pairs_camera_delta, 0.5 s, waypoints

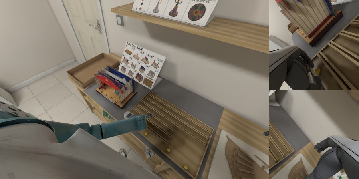R 470 205 361, 0 65 76, 47 -67 58, 96, tips 15 -12 123, 21 106 124, 4 106 125. L -29 222 751, 4 62 79, 71 54 -46, 16, tips 17 -25 106, 17 -69 108, 6 -43 74. Base. Head 28 49. Camera 1481, 0 -65 -76

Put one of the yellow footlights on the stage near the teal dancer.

R: position x=-1 y=+0 z=+0 | L: position x=+1 y=+3 z=+7 rotation rx=+0.0 ry=+3.0 rz=+3.4 grip=-1 thumb thumb_x=+0 thumb_y=+0 thumb_z=+0 index index_x=-1 index_y=+0 index_z=+0 middle middle_x=+0 middle_y=+0 middle_z=+0 | base forward=+0 left=+0 turn_left=+0.0
